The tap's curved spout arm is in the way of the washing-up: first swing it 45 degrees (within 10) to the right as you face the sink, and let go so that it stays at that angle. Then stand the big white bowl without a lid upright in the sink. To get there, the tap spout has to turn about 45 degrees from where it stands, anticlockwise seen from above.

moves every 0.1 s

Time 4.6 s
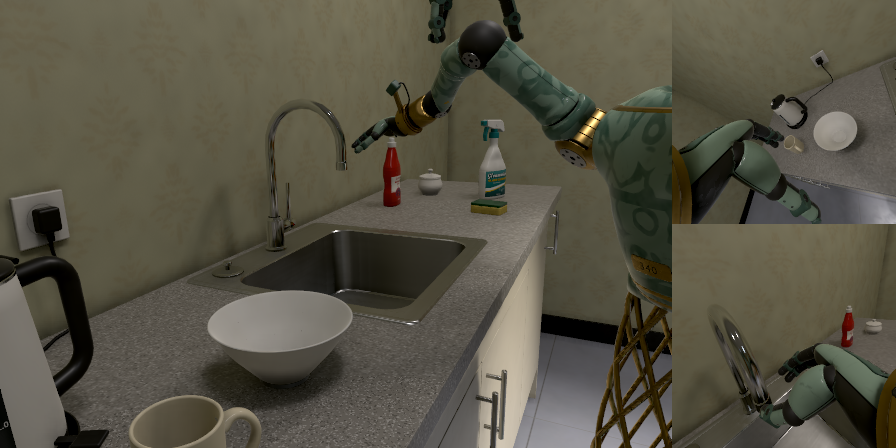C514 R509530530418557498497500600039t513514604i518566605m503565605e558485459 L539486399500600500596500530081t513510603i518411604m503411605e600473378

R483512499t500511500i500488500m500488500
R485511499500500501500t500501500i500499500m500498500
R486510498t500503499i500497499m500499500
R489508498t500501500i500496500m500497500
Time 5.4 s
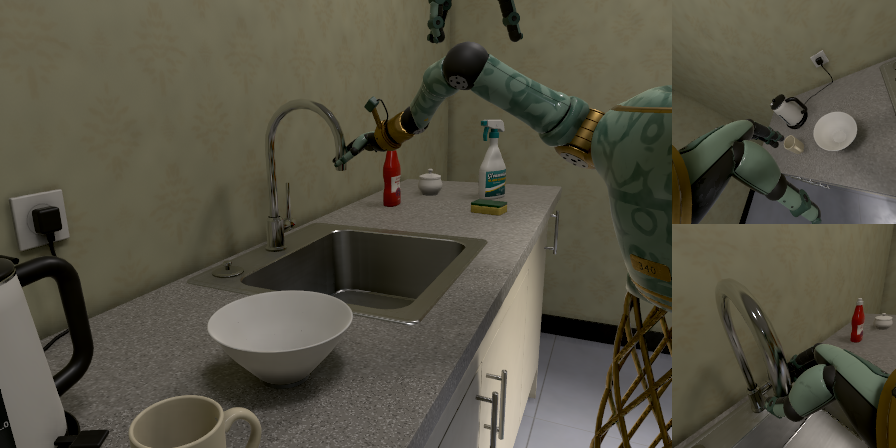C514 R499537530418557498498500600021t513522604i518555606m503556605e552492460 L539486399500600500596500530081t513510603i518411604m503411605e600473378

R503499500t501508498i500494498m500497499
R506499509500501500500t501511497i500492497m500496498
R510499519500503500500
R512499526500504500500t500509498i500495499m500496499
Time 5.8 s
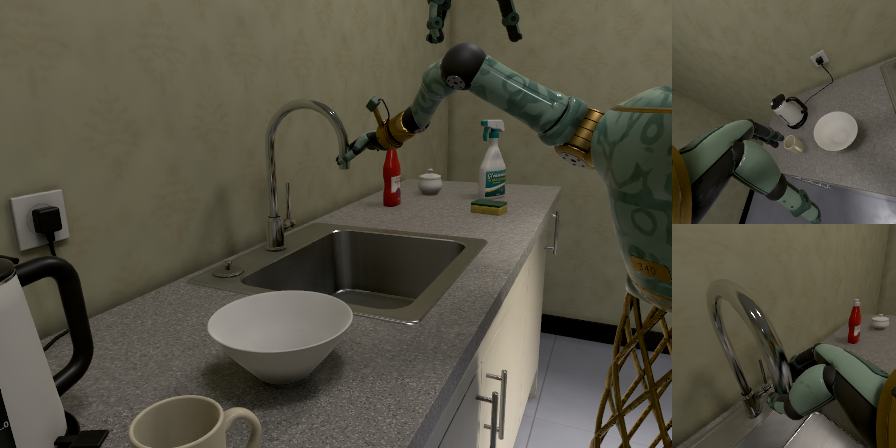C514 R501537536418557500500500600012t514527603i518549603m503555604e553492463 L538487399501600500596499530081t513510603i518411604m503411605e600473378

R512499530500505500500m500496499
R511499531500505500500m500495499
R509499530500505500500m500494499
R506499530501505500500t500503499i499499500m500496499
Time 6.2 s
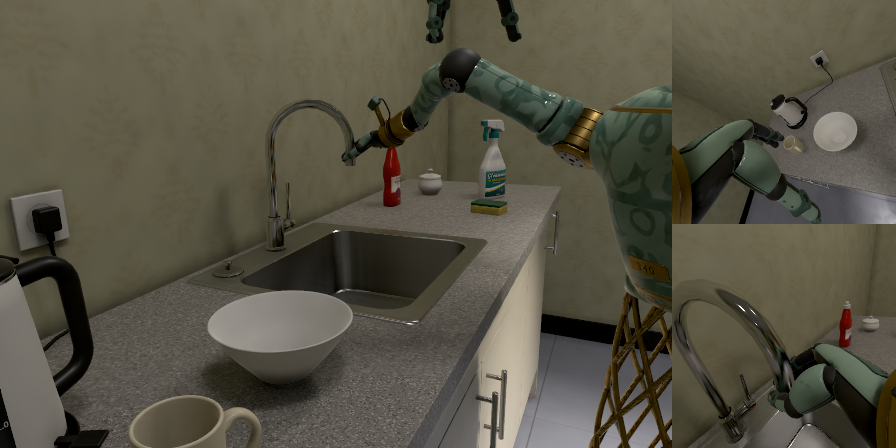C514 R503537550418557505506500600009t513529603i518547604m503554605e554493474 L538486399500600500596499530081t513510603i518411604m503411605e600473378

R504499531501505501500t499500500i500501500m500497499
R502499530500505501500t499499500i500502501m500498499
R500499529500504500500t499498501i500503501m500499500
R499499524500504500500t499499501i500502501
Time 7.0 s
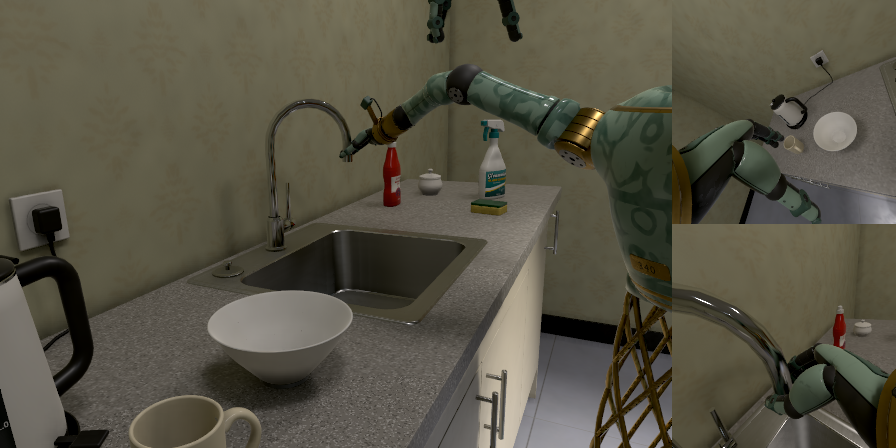C514 R502537567419557512515500599016t513524605i518551605m503554605e560499490 L539486399500600500596500530081t513510603i518411604m503411605e600473377

Rm500499500
R503500498
hold
R504500497t500499501i500502501m500501501
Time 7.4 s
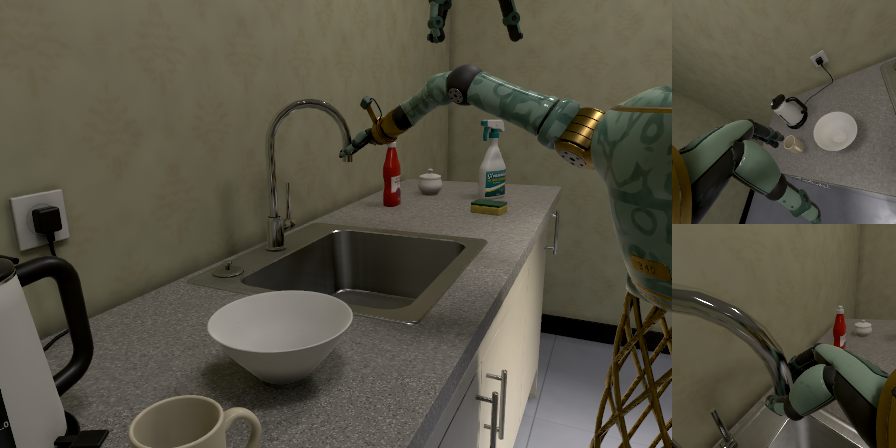C514 R502537567418557512515500599016t513524604i518551605m503553605e560499490 L539486399500600500596500530081t513510603i518411604m503411605e600473377

R505499497t500493501i500509501m500508501
Rt500486501i500517501m500512501
R505499497t500485500i500518500m500516500
R510495496
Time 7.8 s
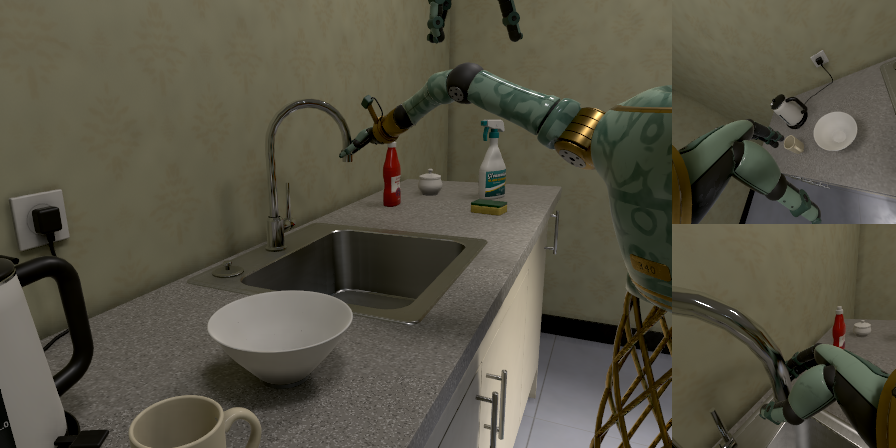C514 R503536567419557512515500599040t513513605i518566606m503565606e560498490 L539486399500600500596500530081t513510603i518411604m503411605e600473377

R519489495
R527483492
R532480488499500499500
R526487476495499497500
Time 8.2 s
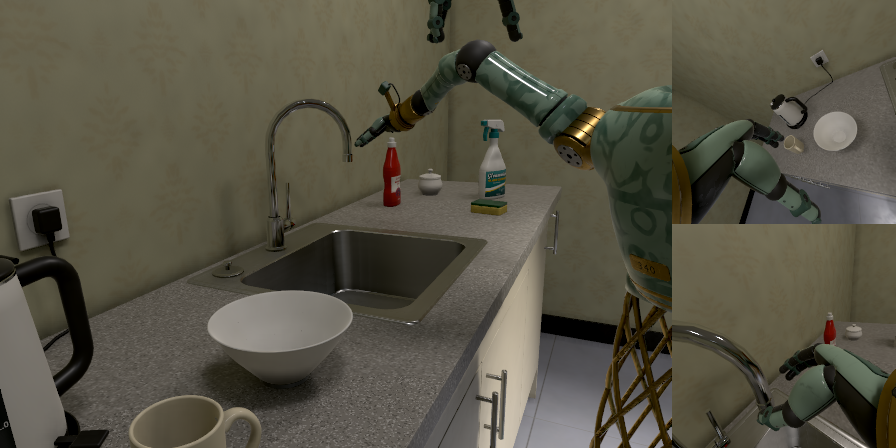C514 R514529563419558511515501599051t513508605i518572605m503571606e563489486 L539486399500600500596499530081t513510603i518411604m503411605e600473377

R512499461491499496500
R500508451490499495500
R494512448489498494500
R493513448488498493500
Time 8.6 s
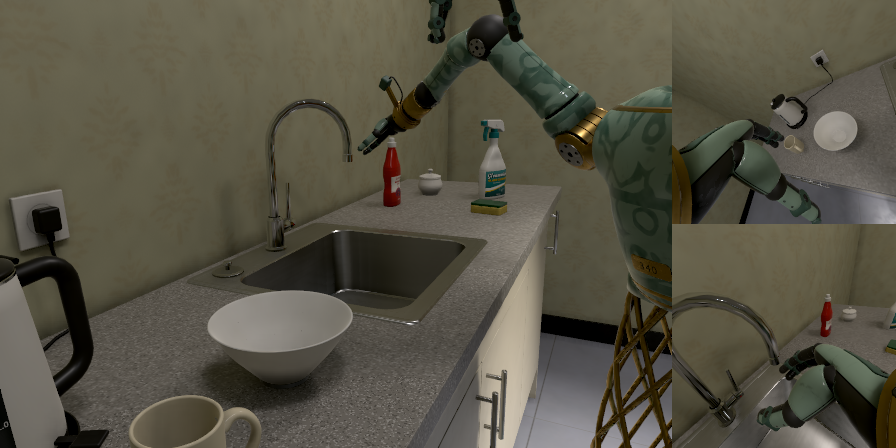C514 R513532542423564501514515598051t513507605i518572605m503571606e564481473 L539487399501600500596499530081t513510603i518411604m503411605e600473378

R494513449488498494500
R495514449488498494500e489505466
R495514448487498494500e487509465
R494513448487498493500
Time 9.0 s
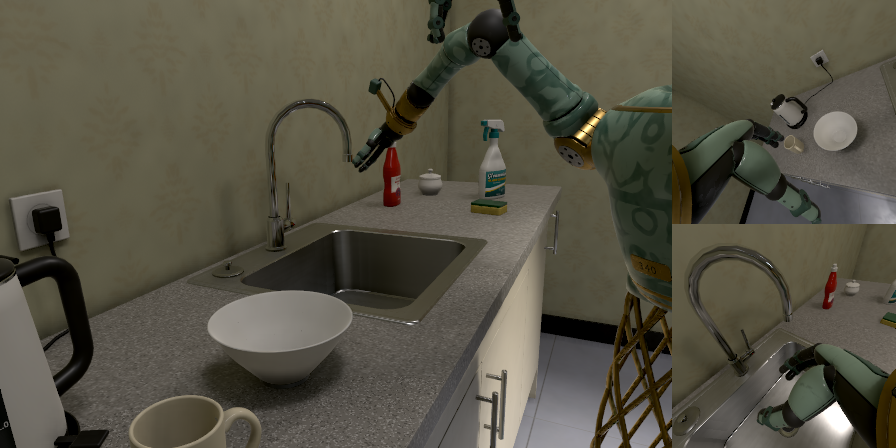C514 R509537520429569487513532594051t513507605i518572605m503571606e561481458 L539486399500600500596500530081t513510603i518411604m503411605e600473378

R493513449488498494500
R493514449488498494500
R493514449488498494500
R493514449488498494500
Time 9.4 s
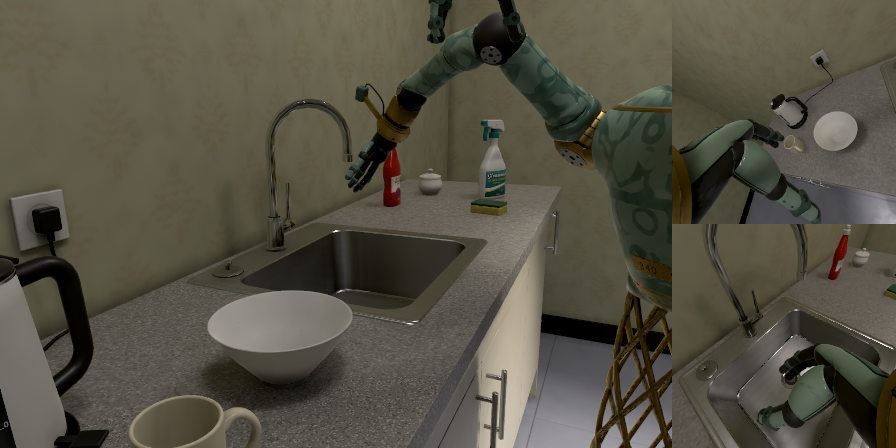C514 R505543498435571473514546588051t513507605i518572605m503571606e560484446 L539486399500600500596500530081t513510603i518411604m503411605e600473378

R494513449488498494500e498513477
R494513449488498494500
R493514448488498493500
R493513449488498494500
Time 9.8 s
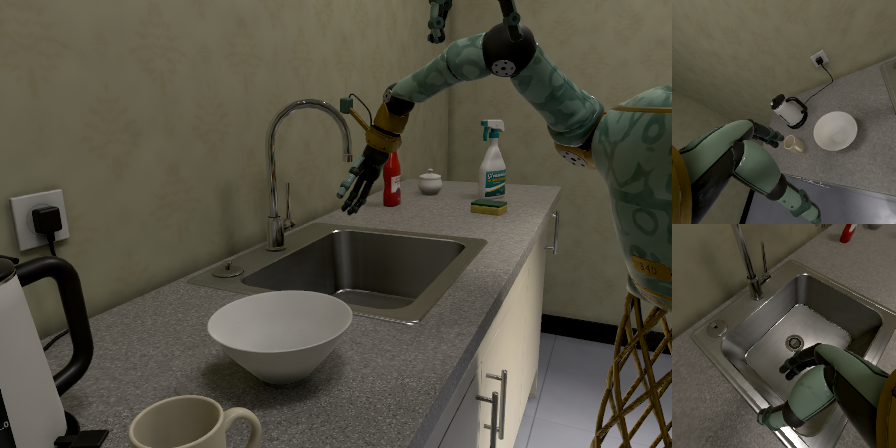C514 R501549475442570460517559579051t513507605i518572605m503571606e560488436 L539486399500600500596500530081t513510603i518411604m503411605e600473378

R494513449488498494500e500505493
R494513449488498494500e500500500
R494513449488498494500e498499505
R494513450488498494500e495501507
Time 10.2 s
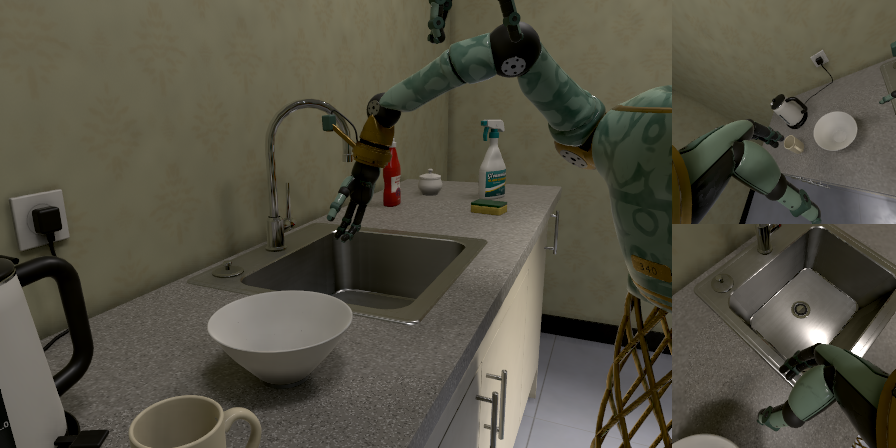C514 R497555453449567446521570568051t513507605i518572605m503571606e561488434 L539486399500600500596500530081t513510603i518411604m503411605e600473378

R493513450488499495500e492505506
R494512453489499495500e490509504
R495510458490499496500
R496508467492499497500
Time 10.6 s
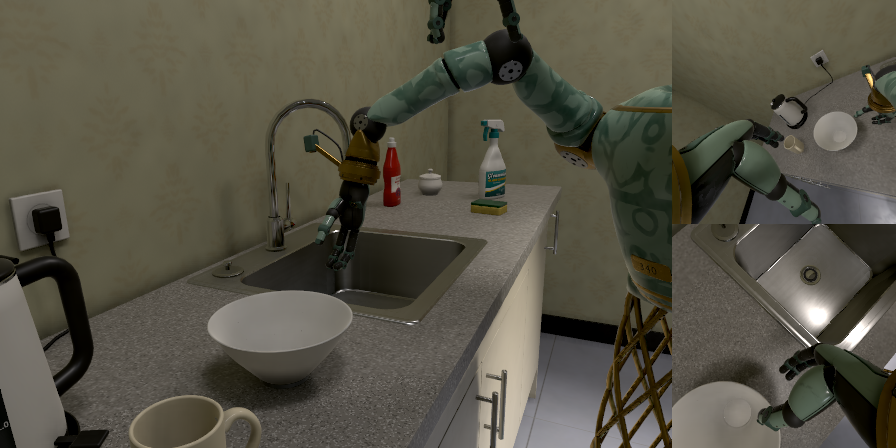C514 R493559434454561436525578557051t513507605i518572605m503571606e559491435 L539487399500600500596500530081t513510603i518411604m503411605e600473378

R498506476494499498500
R500504485496499498500
hold
hold
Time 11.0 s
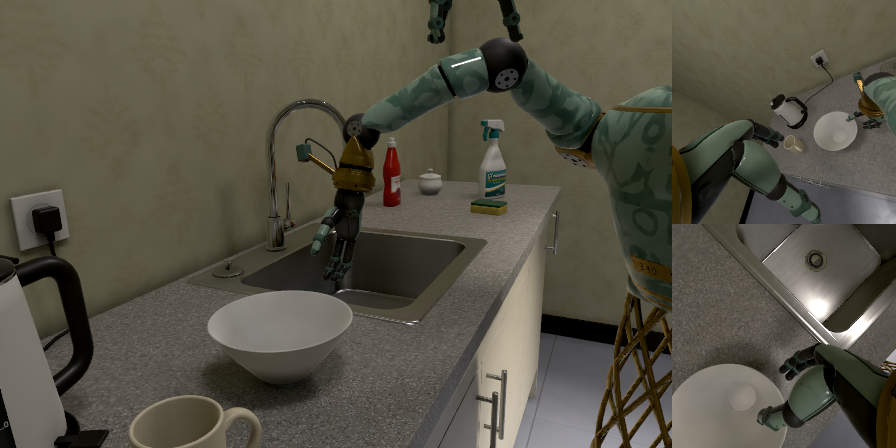C514 R493561429456559433526580553051t513507605i518572605m503571606e557493434 L539487399500600500596500530081t513510603i518411604m503411605e600473378

hold
hold
R500509497t500509500i500492500m500491500
R498519496499500501500t500513500i500489500m500488500
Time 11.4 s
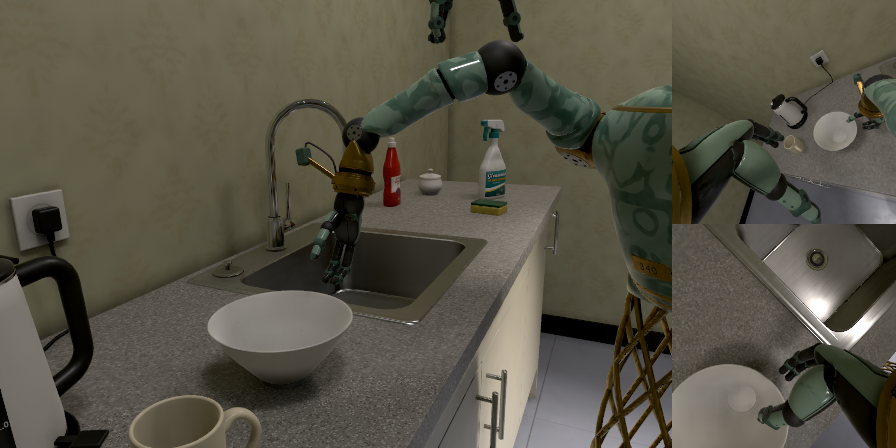C514 R492563428456559432526581553044t513511605i518568606m503567606e557494434 L539486399500600500596500530081t513510603i518411604m503411605e600473378

R497523495t500513500i500488500m500487500
R497523494t500511500i500488500m500492500
R497520493t500504500i500494500m500494500
R497517492t500504500i500495500m500496500
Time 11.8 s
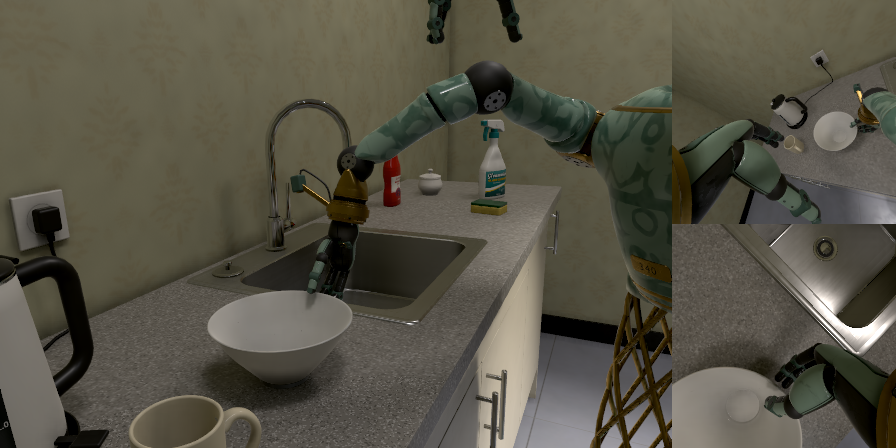C514 R489573426456558432526581553021t513522605i518556606m503556606e553501435 L539487399500600500596500530081t513510603i518411604m503411605e600473378

R497516491t500504499i500497499m500497499
R497516490t501512496i500491497m500495498
R498514491t500501500i500499500m500499500
R499511493
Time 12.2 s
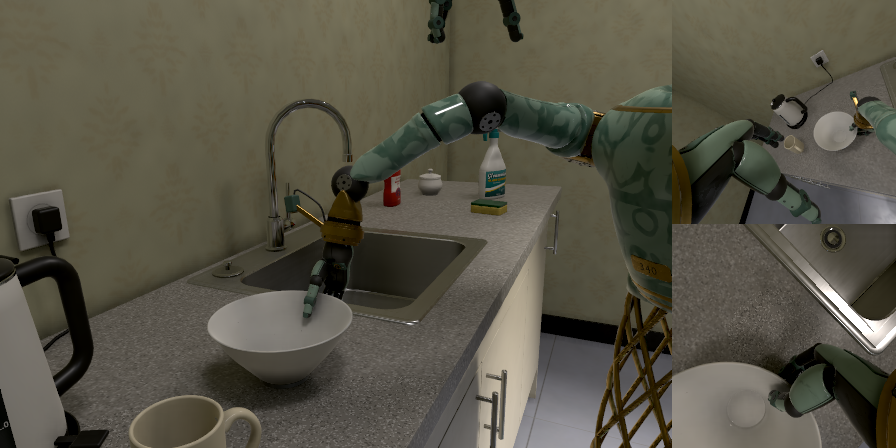C514 R487580422456558432526581553010t513529603i518551605m503553605e551507434 L539486399500600500596500530081t513510603i518411604m503411605e600473378

R500506496
hold
Ri500501500
hold
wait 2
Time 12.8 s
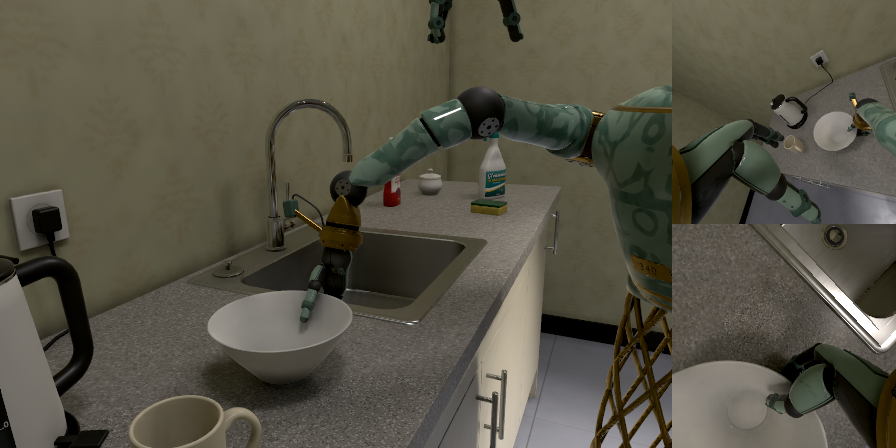C514 R487581421455558432526581553016t513525605i518554605m503553605e551509434 L539486399500600500596500530081t513510603i518411604m503411605e600473378

R503499500
hold
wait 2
Rt500506500i500495500m500494500
R503500500
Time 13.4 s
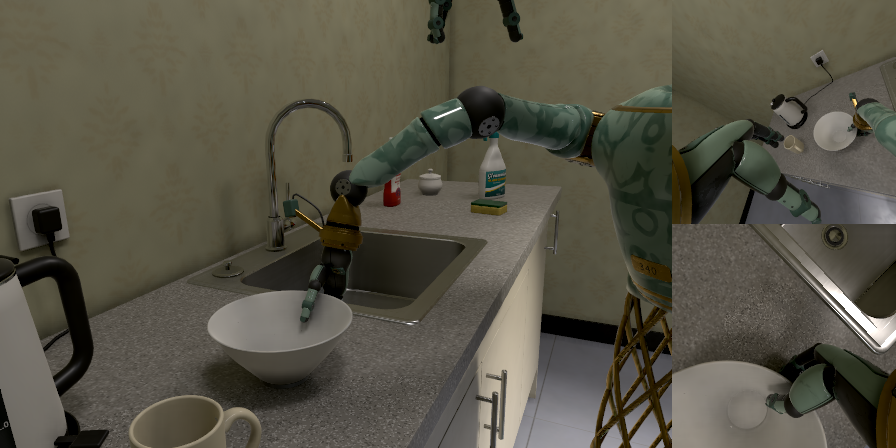C514 R487580421455558432526581553014t513526605i518553605m503552606e551509434 L539486399500600500596500530081t513510603i518411604m503411605e600473378

Rt500506500i500495500m500494500
Rt500506500i500494500m500494500
Rt500502500i500495500m500494500
Rt500500499i500494500m500497500
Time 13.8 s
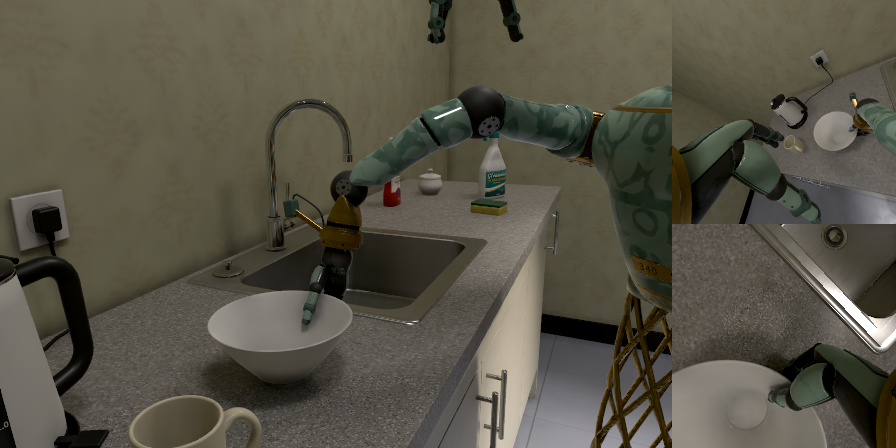C514 R487581421455558432526581553002t513531605i518546606m503546606e551509434 L539486399500600500596500530081t513510603i518411604m503411605e600473378

Rt501509497i500495498m500496498
Rt502524490i499487493m501492495
Rt505534481i498481488m501489492
Rt505535479i498479487m501487492
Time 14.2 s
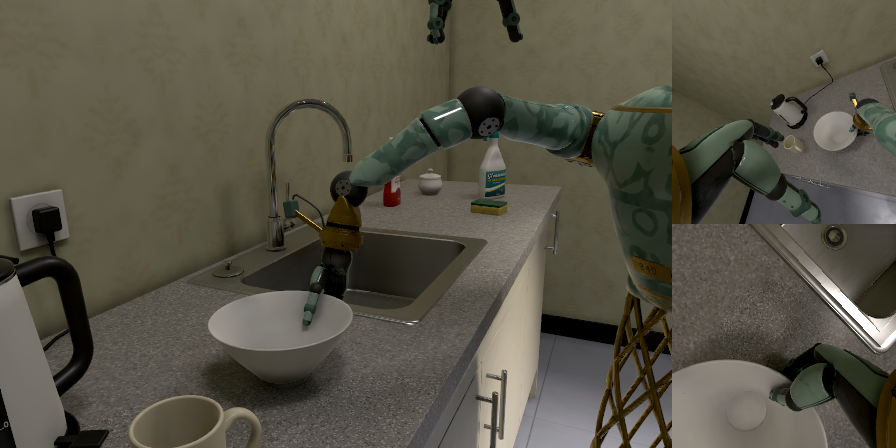C514 R487581421456559432526581553000t513534604i519544605m504545605e551509434 L539487399500600500596499530081t513510603i518411604m503411605e600473378

hold
Rt505533480i498479488
hold
hold
hold
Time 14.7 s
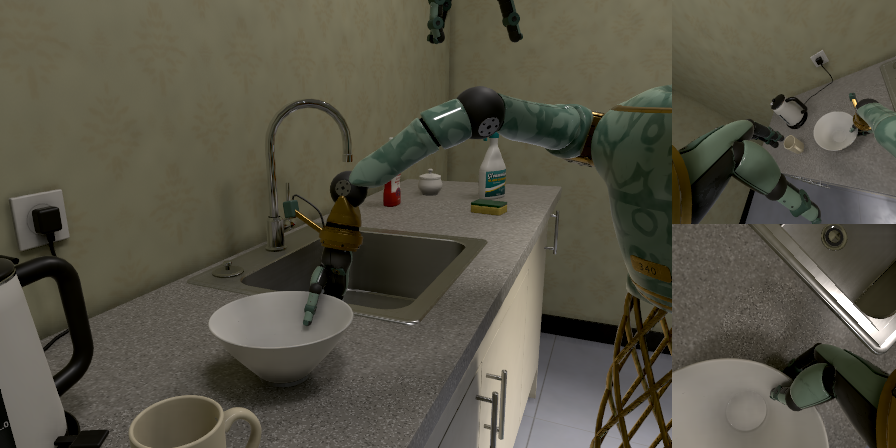C514 R487581421456559432526581553000t513534604i518544605m504545605e551509434 L539487399500600500596499530081t513510603i518411604m503411605e600473378

R503488500
R503477501
R503471505
R504471509
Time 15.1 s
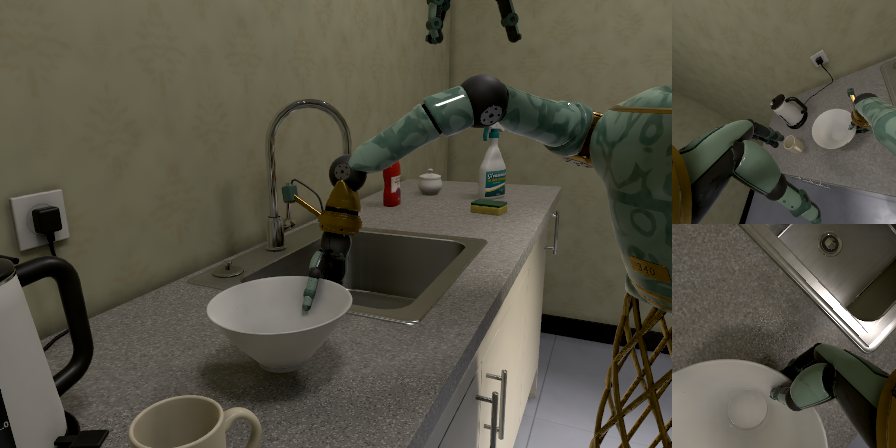C514 R487574422456559433526580553000t513535604i518545605m504546606e552504434 L538487399501600500596499530081t513510603i518411604m503411605e600473378

R504477511
R504485511
R503492506
Rt505532481m500485492
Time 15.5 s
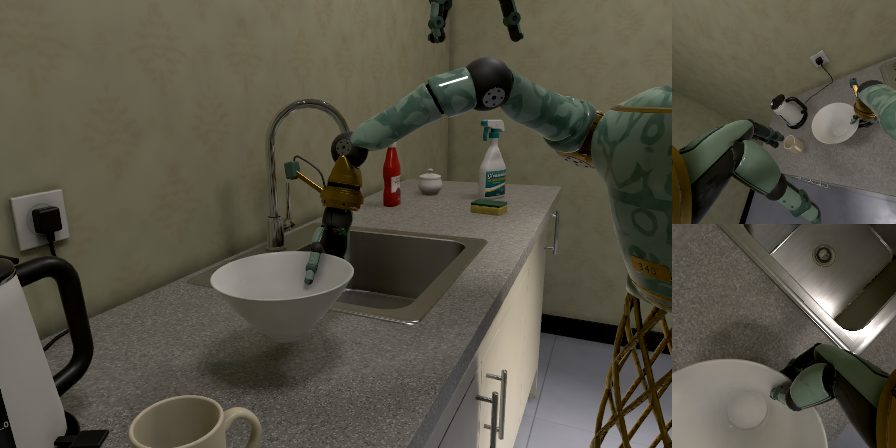C514 R488567427456559433526581553000t513535604i518545605m504546606e553499436 L539486399500600500596500530081t513510603i518411604m503411605e600473378

R502498499
hold
hold
Rt505532481m499484491
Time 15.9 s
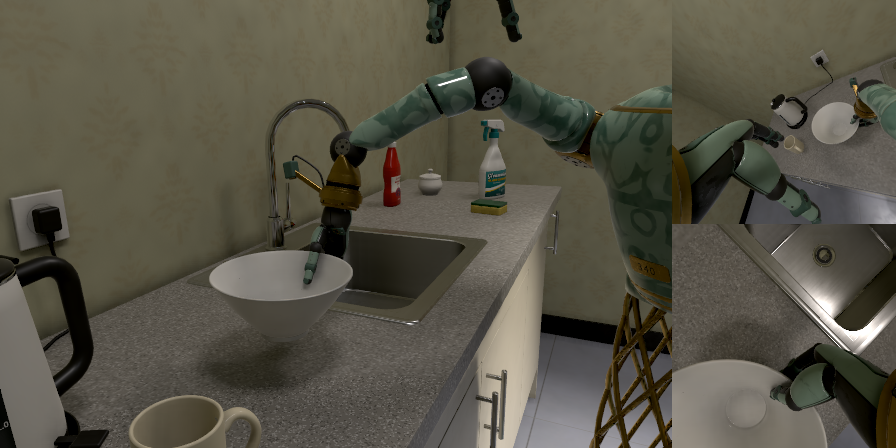C514 R487567426456559433526580553000t513535604i518545605m505546606e554499436 L539486399500600500596499530081t513510603i518411604m503411605e600473378

R505499506499502501500
R508500518499505501500
R512500530499509501500e500494506
R515501540499513500500
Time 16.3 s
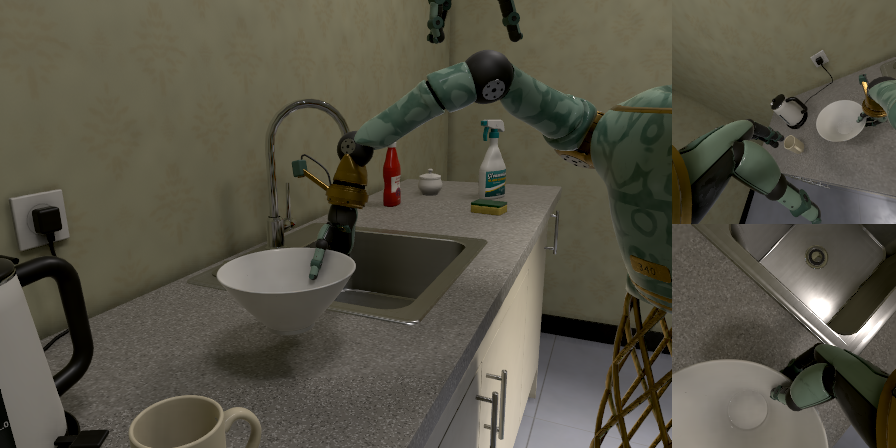C514 R490567434451559436530581551000t513535604i518545605m504546606e554496437 L539486399500600500596499530081t513510603i518411604m503411605e600473378

R517501546499515500500
R517501548499515501500
R517502548500515501500
R517502548500516500500
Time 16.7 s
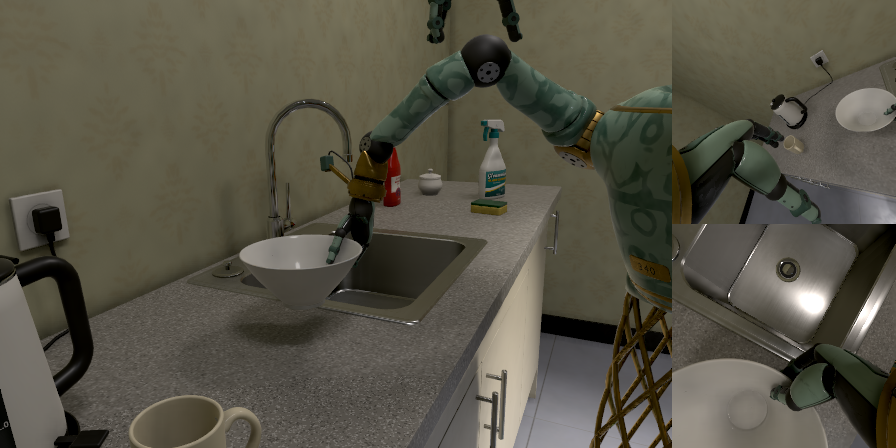C514 R496568455438559448540581543000t513535604i518545605m504546606e555491444 L539486399500600500596499529081t513510603i518411604m503411605e600473378

R517501548500516500500
R517501548500516500500
R517502548500516501500
R517502548500516501500e495504523
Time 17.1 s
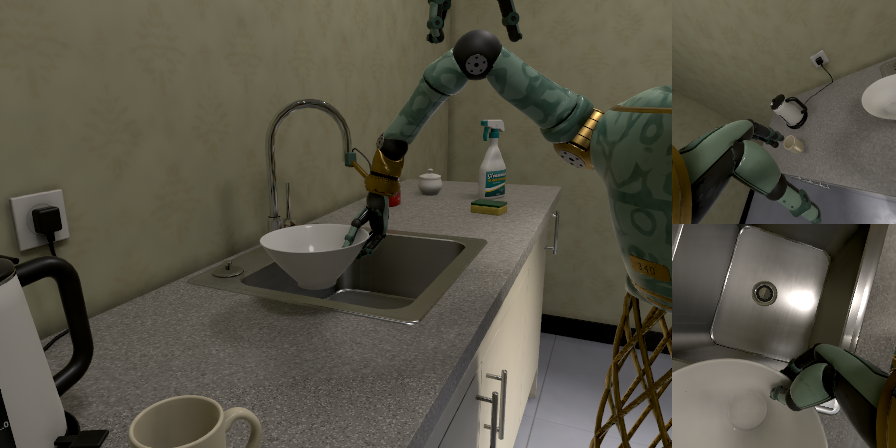C514 R503570477427559465550580532000t513535604i518545605m504546606e555488454 L539486399500600500596499530081t513510603i518411604m503411605e600473378

R517501548500516501500
R516501548500516501500
R516504547500516500500
R515509546500515500500
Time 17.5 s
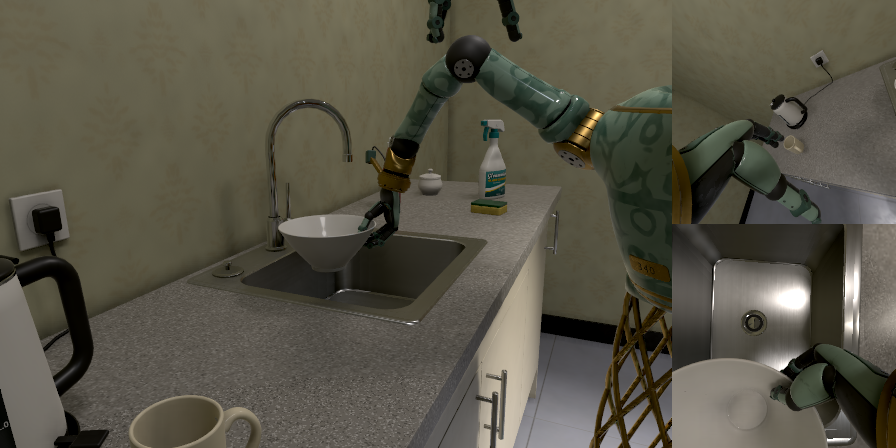C514 R510572498422560483557580519000t513534604i518545605m504546606e554490465 L539486399500600500596500530081t513510603i518411604m503411605e600473378

R513519540500514501500
R511532531500512501500
R508541523500510501500
R507545519501509502500
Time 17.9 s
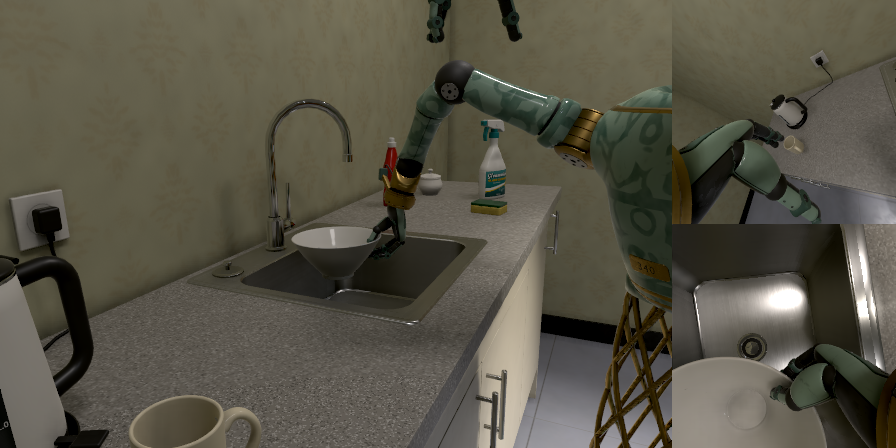C514 R514585513420560497560580508000t513534604i518545605m504545606e552499477 L539486399500600500596500529081t513510603i518411604m503411605e600473377

R506544514501507502500e494540521
R505542509500505501500
R504540504
R504538501
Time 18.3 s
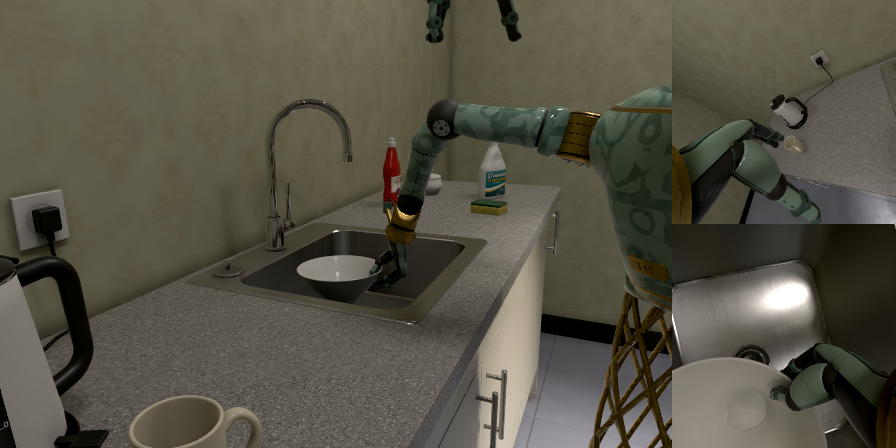C514 R515605519420560503560580504000t513534604i518545605m504545606e551515484 L539486399500600500596500529081t513510603i518411604m503411605e600473377

R504533500
R503526499500501501500t506532481m501484490
R503520498
R503514498
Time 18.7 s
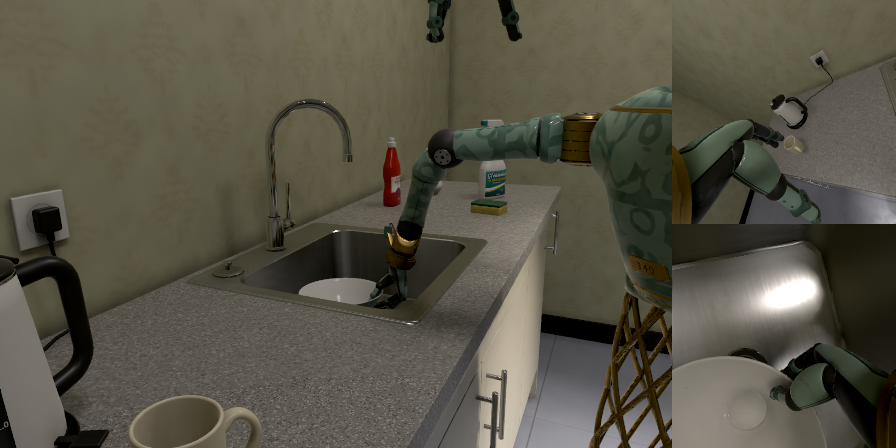C514 R515618519420560504560580503000t513534604i518545605m503545605e551528486 L539486399500600500596500530081t513510603i518411604m503411605e600473377

R503511498
R502510498
R502507498
hold
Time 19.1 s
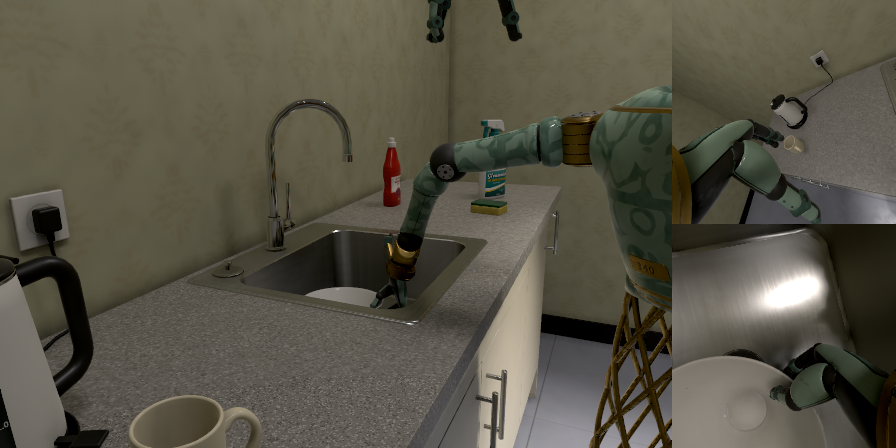C514 R515623519420560504560580503000t513534604i518545605m503545605e552533486 L539486399500600500596500530081t513510603i518411604m503411605e600473377

R503498499
R503498499500500502500
hold
hold
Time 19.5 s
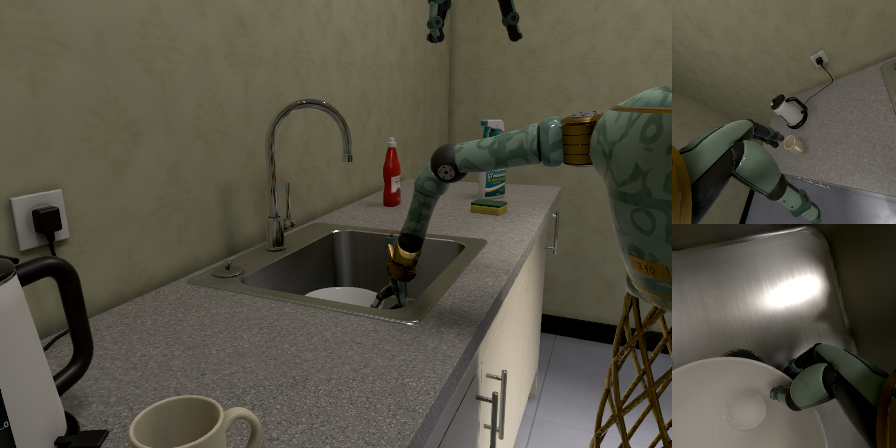C514 R515623519419559504559581503000t513534604i518545605m503545605e552533486 L539486399500600500596500530081t513510603i518411604m503411605e600473377

hold
hold
hold
R502497498
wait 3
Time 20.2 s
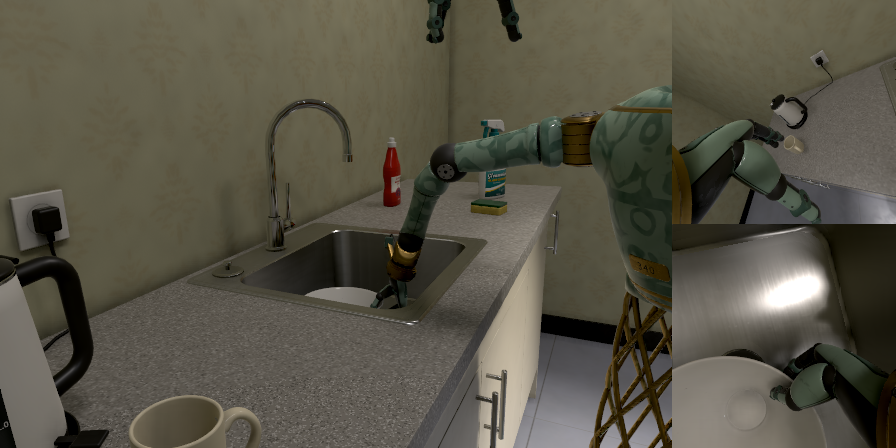C514 R515623519420559504559580503000t513534604i518545605m503545605e552533486 L539486399500600500596499530081t513510603i518411604m503411605e600473377

Rt502517493i499489495m501492496
R503497498t500501500i500499500m500499500
R504496498t500499500i500501500m500501500
R505495499500500500500t500498500i500502500m500502500
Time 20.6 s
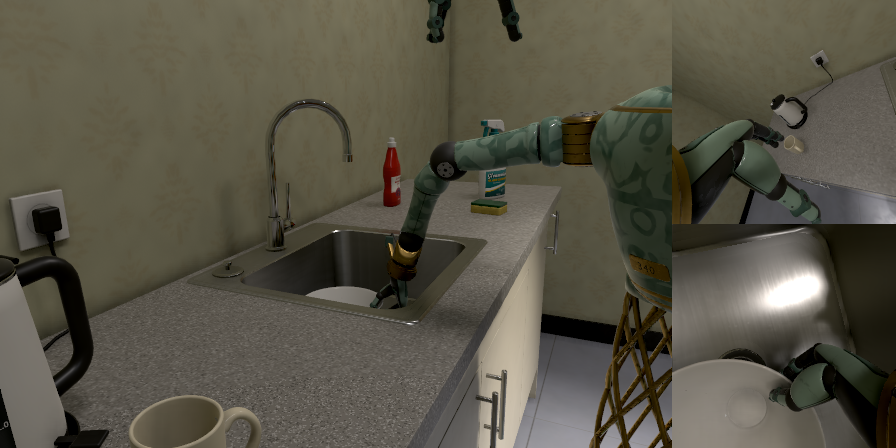C514 R515622519419559504559581503002t512532604i518547606m503547606e552533486 L539486399500600500596499530081t513510603i518411604m503411605e600473377

R509489500t501497499i500503499m500503499
R513482500t500492500i500507500m500508499
R515478500500500501500t500484500i500518499m500518499e501476506
R514477500t500477501i500525499m501520499
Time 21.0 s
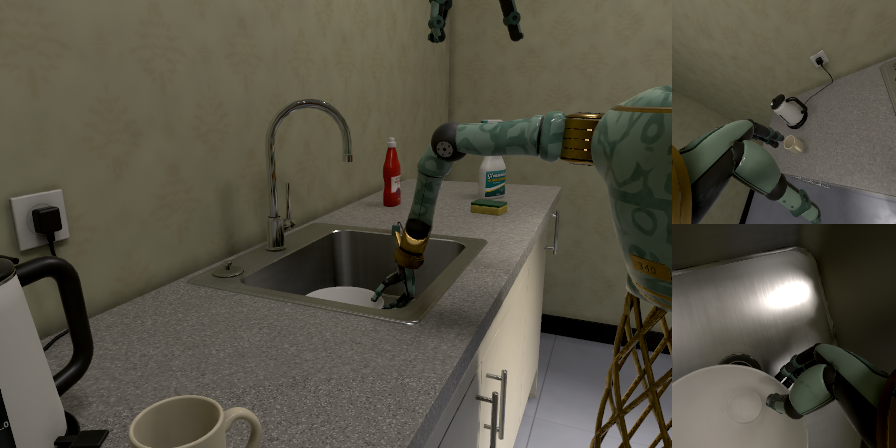C514 R520615519419559504559580503025t513522604i518559605m503560605e553524489 L539486399500600500596500530081t513510603i518411604m503411605e600473377

R511471499t500473501i500527500m500525500
R508464498t500475500i500525499m500524500
R506457498t500480498m500520500
R505453499i500508499
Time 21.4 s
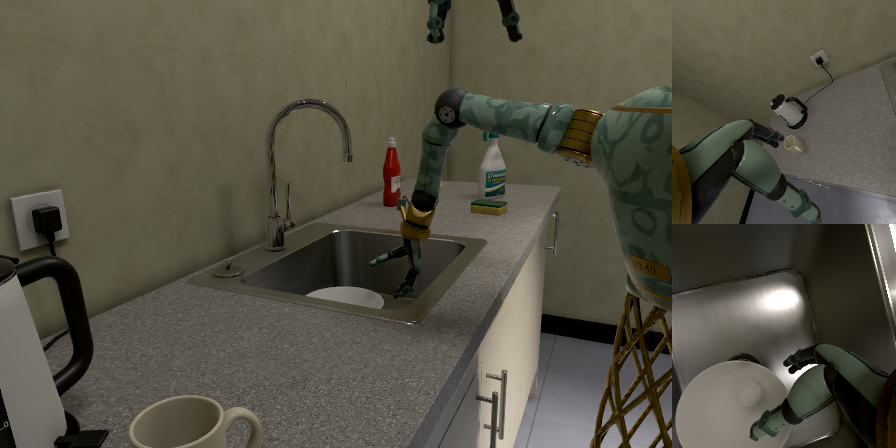C514 R523601519419559504559580503078t513495605i518586604m503585606e554509488 L539486399500600500596499530081t513510603i518411604m503411605e600473378

R504456499
R503463499m500501500
R503473499
R502481500t500499500
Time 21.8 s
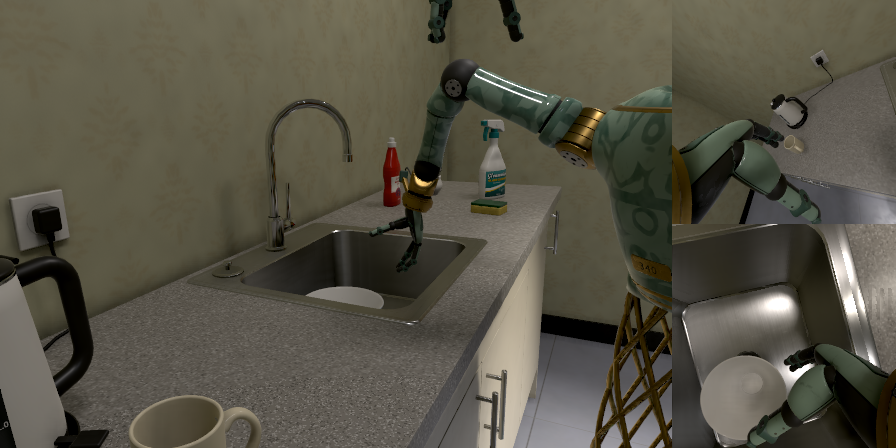C514 R524584519419559504559581503080t513490603i518589604m503590605e556497482 L539486399500600500596500530081t513510603i518411604m503411605e600473378

R501490500
hold
hold
hold
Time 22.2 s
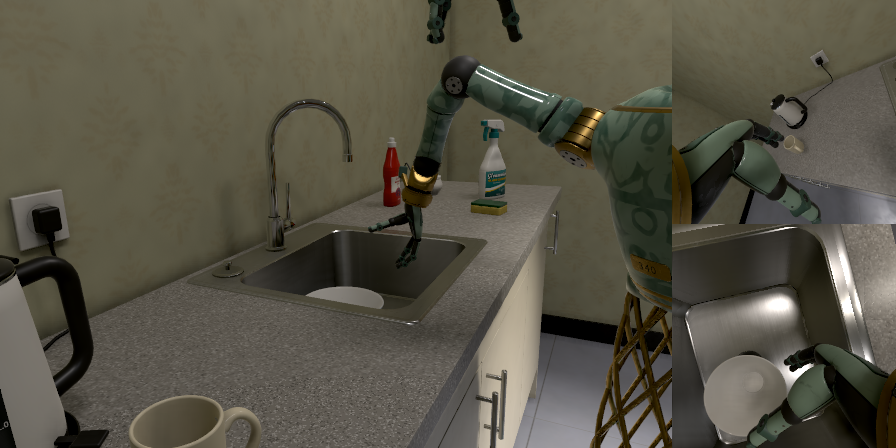C514 R523583519419559504559581503080t513489603i518589604m503590605e556496481 L539486399500600500596499530081t513510603i518411604m503411605e600473378

hold
hold
hold
hold
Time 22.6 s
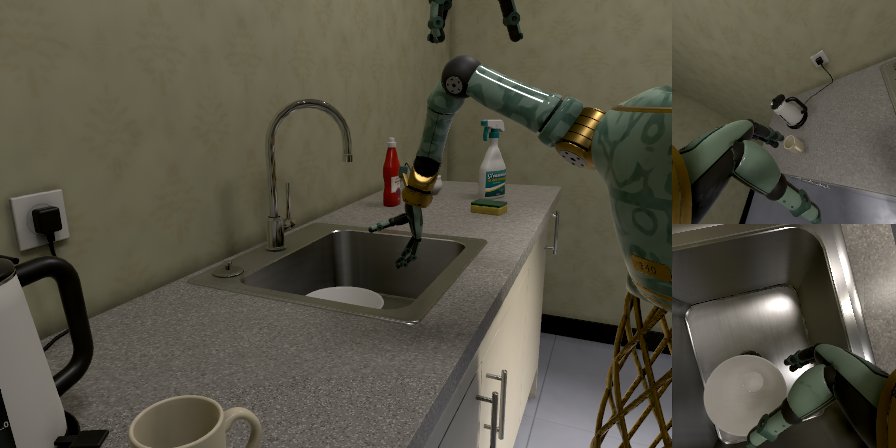C514 R523583519419559504559581503080t513489603i518589604m503590605e556496481 L539486399500600500596500530081t513510603i518411604m503411605e600473378

hold
hold
hold
hold
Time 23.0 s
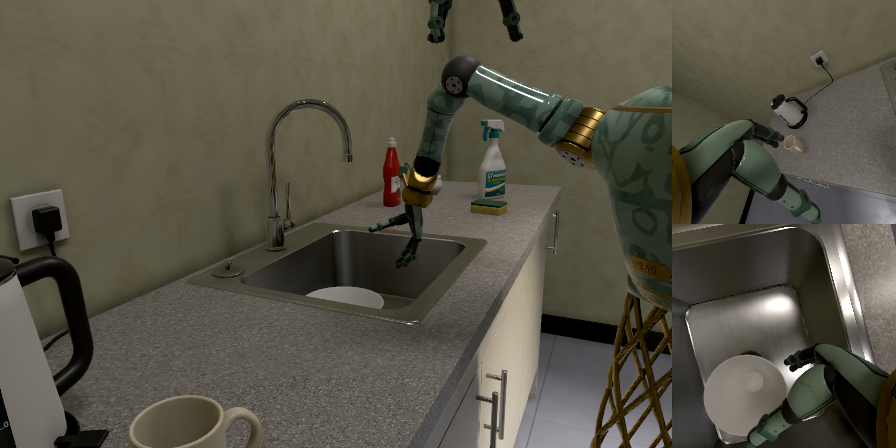C514 R523583519419559504559581503080t513489603i518589604m503590605e556496481 L539486399500600500596500530081t513510603i518411604m503411605e600473378

done
